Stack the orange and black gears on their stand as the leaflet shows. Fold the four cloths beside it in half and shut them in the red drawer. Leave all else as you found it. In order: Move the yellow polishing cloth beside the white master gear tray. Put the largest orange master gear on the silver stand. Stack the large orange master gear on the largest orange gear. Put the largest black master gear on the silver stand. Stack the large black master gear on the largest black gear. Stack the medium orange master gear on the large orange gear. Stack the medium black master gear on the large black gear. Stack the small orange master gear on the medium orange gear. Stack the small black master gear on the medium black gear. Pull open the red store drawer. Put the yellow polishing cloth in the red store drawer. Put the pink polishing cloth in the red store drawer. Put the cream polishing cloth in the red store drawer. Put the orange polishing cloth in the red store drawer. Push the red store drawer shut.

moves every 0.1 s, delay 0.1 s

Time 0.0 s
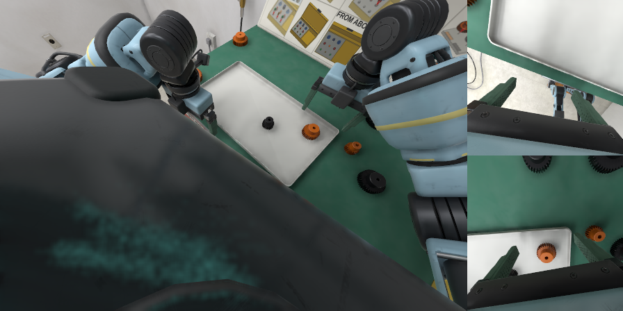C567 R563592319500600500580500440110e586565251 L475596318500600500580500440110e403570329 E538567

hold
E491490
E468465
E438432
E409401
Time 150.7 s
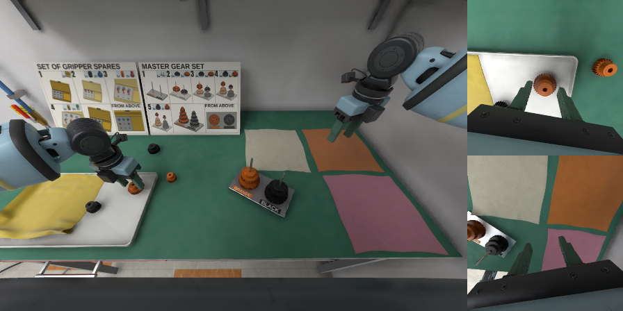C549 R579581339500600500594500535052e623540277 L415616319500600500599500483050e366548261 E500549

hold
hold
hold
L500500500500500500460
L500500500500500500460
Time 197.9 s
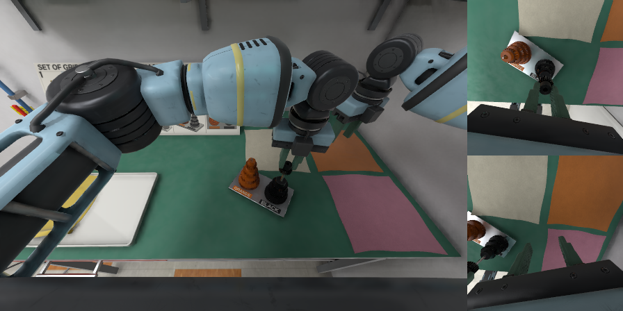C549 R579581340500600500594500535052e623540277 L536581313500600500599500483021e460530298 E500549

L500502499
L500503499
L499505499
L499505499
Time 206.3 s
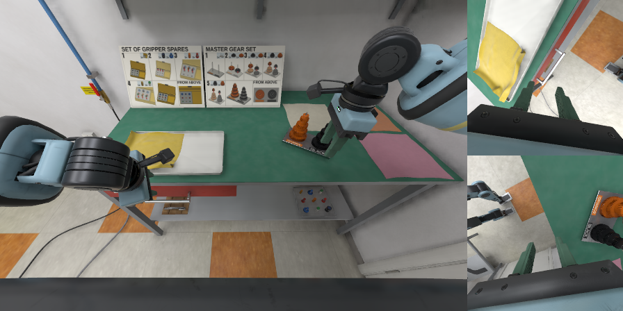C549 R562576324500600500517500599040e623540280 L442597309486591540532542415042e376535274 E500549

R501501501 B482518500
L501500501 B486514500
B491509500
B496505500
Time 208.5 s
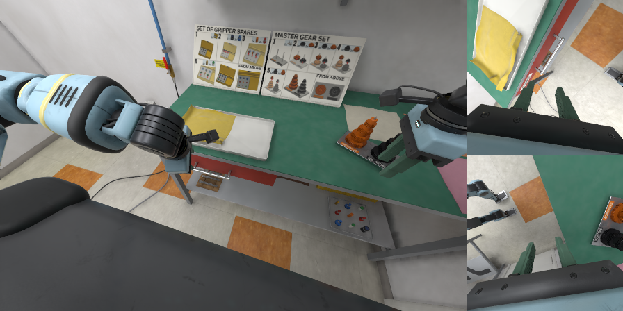C552 R587575302500600500545500589040e630539241 L467596324497591542505542410042e392534308 E517552

L501509500504502500500
L502516501506504499500
L502523502509506499500
L502528502512508499500
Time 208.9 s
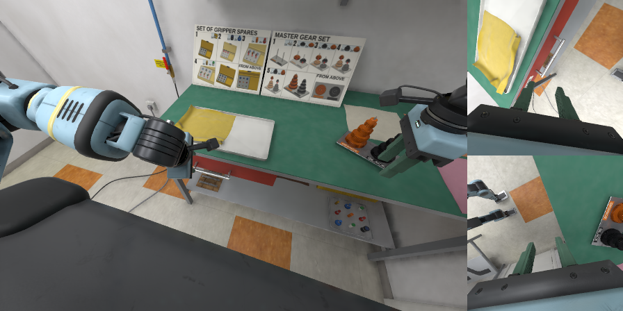C552 R587575302500600500545500589040e630539241 L468601325500587549502549413042e393537309 E517552

L503531501514508499500
L502528499513508499500e503520502
L502521497512508499500
L501509496509506499500
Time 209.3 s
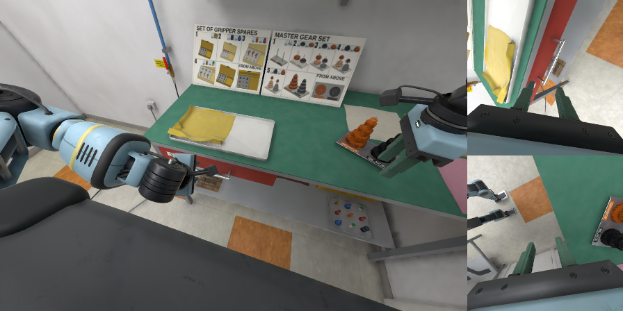C552 R587575302500600500545500589040e630539241 L468613325507576564492564424042e394546310 E517552

hold
hold
hold
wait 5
L501504501501501499500
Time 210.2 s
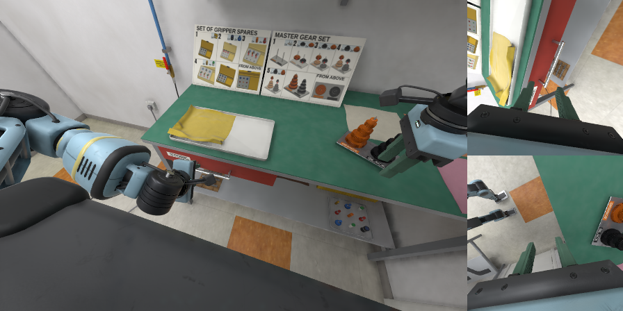C552 R587575302500600500545500589040e630539241 L469614324510573568490569428042e394549309 E517552

L502510503502501499500
L502518506503502499500
L503523508505504499500
L504528508507505499500
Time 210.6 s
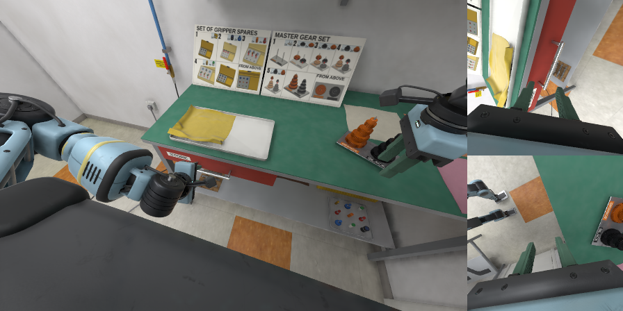C552 R587575302500600500545500589040e630539241 L469619325512571570489571430042e394552309 E517552

L504532508509505498500e501528495
L503532508511505497500e498533491
L502531507512505497500e497534488
L502527506511505497500e499529489
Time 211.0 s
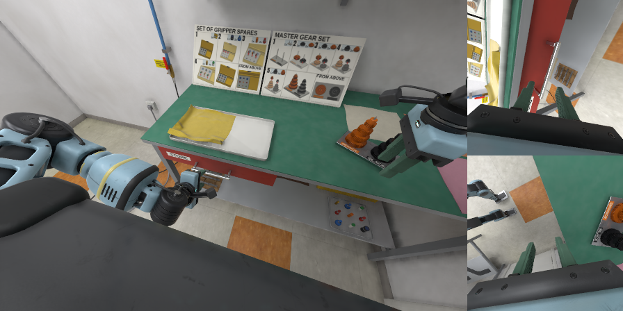C552 R587575302500600500545500589040e630539241 L471631329518561577486579441042e395563307 E517552

L502522504510504497500e502521493
L501516503507503498500
L500510501505502499500
L500505500502501499500
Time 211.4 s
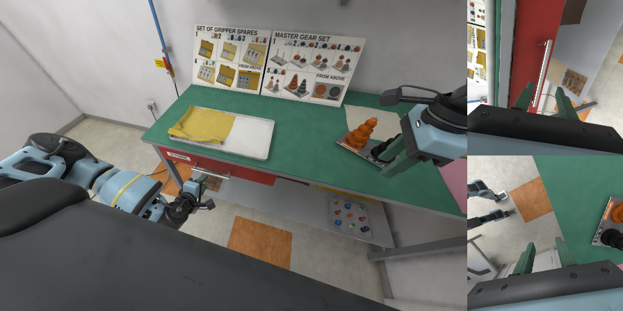C552 R587575302500600500545500589040e630539241 L471641331525548584486587454042e395572304 E517552

hold
hold
hold
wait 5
L501500502
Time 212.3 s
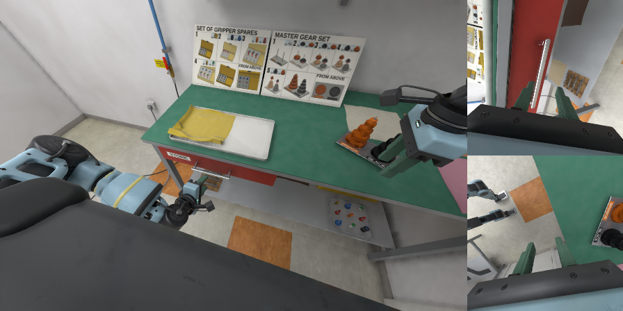C552 R587575302500600500545500589040e630539241 L471642331526547584486588455042e396573304 E517552

L501500505
L502499508
L503499511500500500497
L504501513
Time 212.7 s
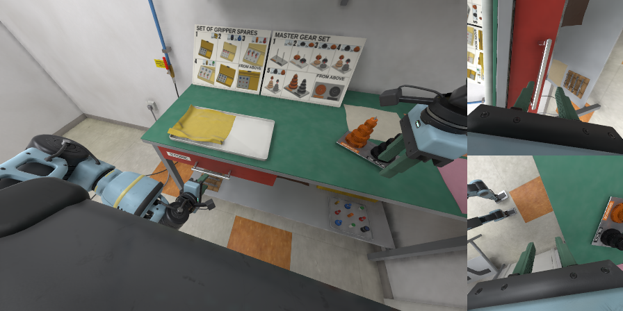C552 R587575302500600500545500589040e630539241 L472642333526547584487588455042e396573304 E517552

L505503515
L505504515e508498505
L504506515
L504507513500500501500
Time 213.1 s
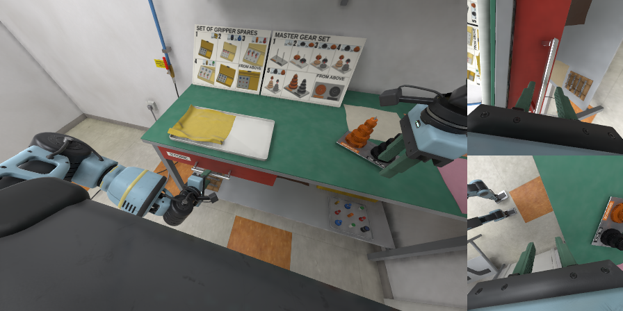C552 R587575302500600500545500589040e630539241 L474643339526547585487588455039e398572306 E517552

L503506510
L502504507
L501503505
hold
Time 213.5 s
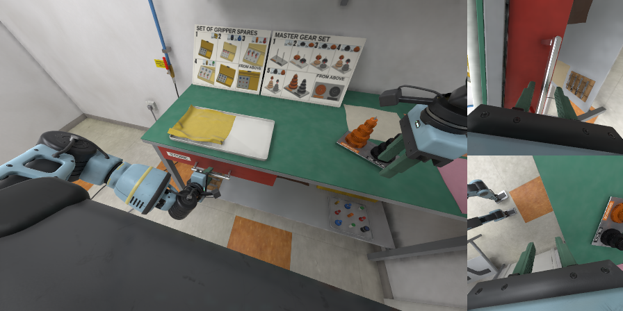C552 R587575302500600500545500589040e630539241 L475646344526547585486588455039e400573307 E517552

hold
hold
L500500500500500500460
hold
hold
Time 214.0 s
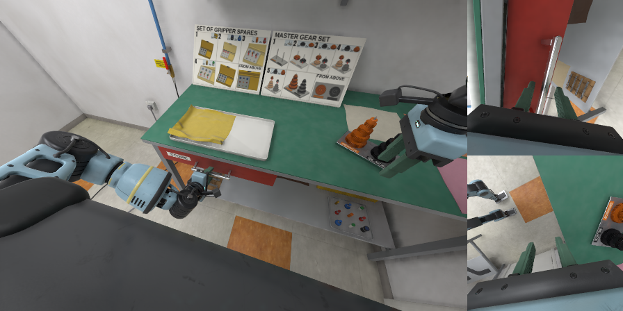C552 R587575302500600500545500589040e630539241 L475646345526547584486588455034e400573307 E517552

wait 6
L500502498
L499502497
L499502496
L499502494
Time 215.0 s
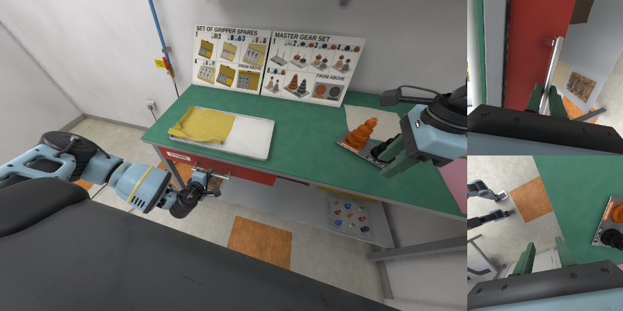C552 R587575302500600500545500589040e630539241 L475646345526546585487589456016e400573307 E517552

L498502493
L498501492
L498501492
L498501492
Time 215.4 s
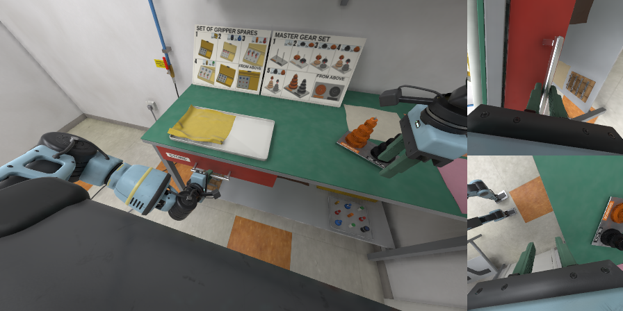C552 R587575302500600500545500589040e630539241 L475646343526546585487589456016e400573306 E517552

L498501493
L498501493
L498501493
L498501492
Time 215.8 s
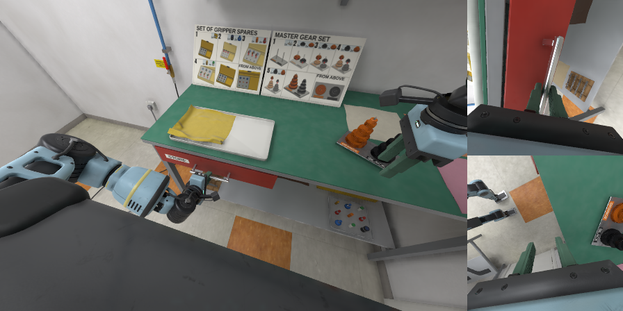C552 R587575302500600500545500589040e630539241 L474646341526546585487589456016e399574305 E517552

L498501492
L498501493
L498501494
L498501494
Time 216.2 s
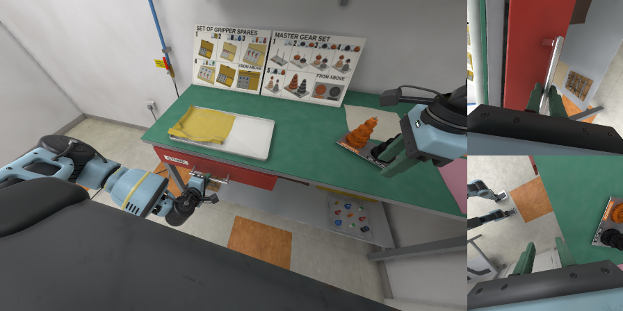C552 R587575302500600500545500589040e630539241 L474646339526546585487589456016e398574305 E517552

hold
L499501496
hold
hold
L499501497
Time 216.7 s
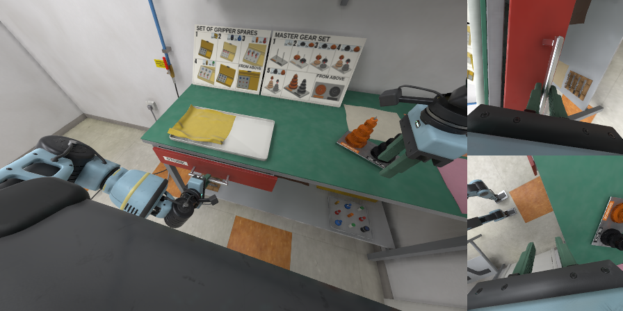C552 R587575302500600500545500589040e630539241 L473646338526546585487589456016e398575304 E517552

L499501495
L498501492
L497501490
L496501487
L496501485
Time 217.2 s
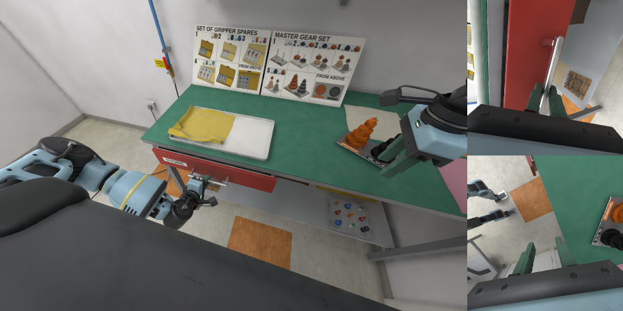C552 R587575302500600500545500589040e630539241 L473646336526546585487589456016e398575304 E517552

L495500484
L495500484
L495500485
L496500485
